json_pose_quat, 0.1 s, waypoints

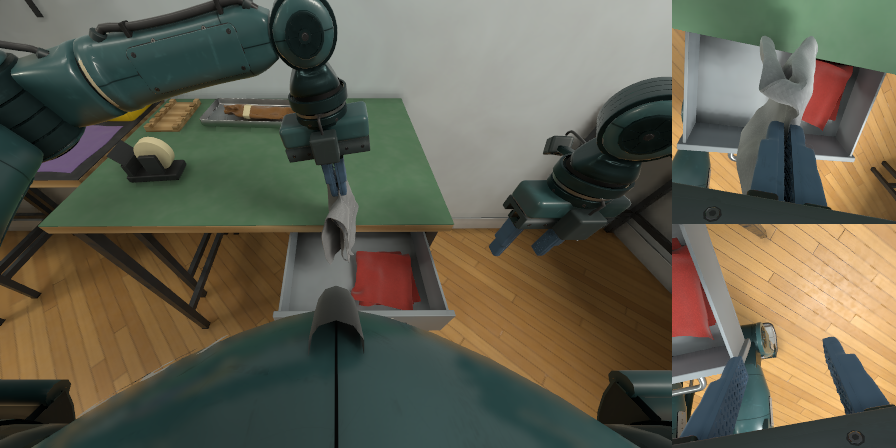R 328 -295 913, -1 -1 -100, 1 -100 1, 60. L 406 -3 970, 0 -17 -98, -1 -98 17, 3. Base. Head 0 50. Camera 106 0 1233, 64 0 -77, 0 -100 0
{"right": {"position": [0.328, -0.295, 0.913], "rotation": [0.003, 1.000, 0.003, -0.003], "gripper": 0.060}, "left": {"position": [0.406, -0.003, 0.970], "rotation": [0.088, 0.996, -0.003, -0.001], "gripper": 0.003}, "base": [0.000, 0.000, 0.000], "head": [0.001, 0.872]}

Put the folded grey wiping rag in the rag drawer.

{"right": {"rotation": [0.010, 1.000, 0.006, -0.001]}, "left": {"position": [0.386, -0.015, 0.964], "rotation": [0.065, 0.997, -0.030, 0.002], "gripper": 0.000}, "head": [0.003, 0.872]}
